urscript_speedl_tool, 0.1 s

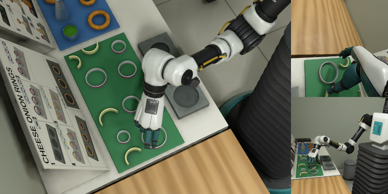R 34 1185 451, 0 100 -1, -20 -1 -98, 94, tips 15 -8 124, 23 99 125, 6 102 125, -10 40 66, -21 39 59. Base. Camera 2065, 1 91 42, 100 -1 0

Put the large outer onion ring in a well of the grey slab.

speedl(in_tool([0.002, 0.003, 0.120, 0.00, 0.00, 0.00]), a=5)
rq_move(19)
set_thumb([0.000, 0.000, 0.000])
set_index([-0.001, -0.011, 0.000])
set_middle([0.000, 0.017, 0.000])
set_ring([0.000, 0.000, 0.000])
set_little([0.000, 0.000, 0.000])
set_base([0.000, 0.000, 0.00])
